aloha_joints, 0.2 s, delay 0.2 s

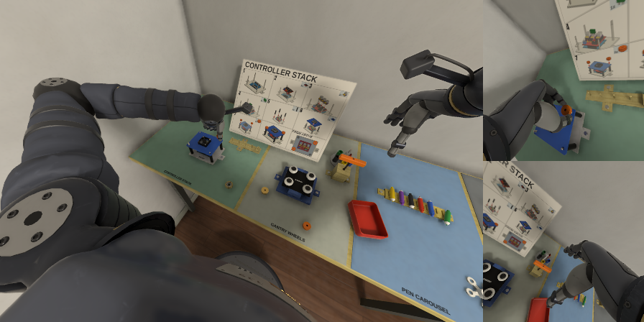R joints 84 42 -58 115 -118 103 -118, 524 -158 1093, 0 0 -100, 100 0 0, 96, tips 15 -12 123, 21 106 124, 4 106 125, -13 107 122, -28 104 102. L joints 90 66 -100 124 47 -89 103, 488 321 912, 0 0 -100, -76 -65 0, 10, tips 15 -30 124, 15 -64 125, 6 -45 64, -10 -41 58, -21 -41 52. Torso joints 658. Head 27 53. Camera 116 33 1361, 53 27 -80, 45 -89 0
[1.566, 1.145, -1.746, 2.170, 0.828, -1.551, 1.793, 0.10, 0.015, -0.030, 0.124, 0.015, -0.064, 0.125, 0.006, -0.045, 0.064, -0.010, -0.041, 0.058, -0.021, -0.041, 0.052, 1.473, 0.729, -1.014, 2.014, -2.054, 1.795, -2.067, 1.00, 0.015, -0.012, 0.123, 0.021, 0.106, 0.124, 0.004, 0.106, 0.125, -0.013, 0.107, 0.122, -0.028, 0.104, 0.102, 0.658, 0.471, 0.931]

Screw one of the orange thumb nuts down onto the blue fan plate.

[1.543, 1.141, -1.755, 2.164, 0.804, -1.536, 1.805, 0.00, 0.016, -0.037, 0.122, 0.016, -0.057, 0.123, 0.006, -0.045, 0.064, -0.011, -0.042, 0.057, -0.021, -0.041, 0.052, 1.473, 0.729, -1.014, 2.014, -2.054, 1.795, -2.067, 1.00, 0.015, -0.012, 0.123, 0.021, 0.106, 0.124, 0.004, 0.106, 0.125, -0.013, 0.107, 0.122, -0.028, 0.104, 0.102, 0.658, 0.470, 0.931]
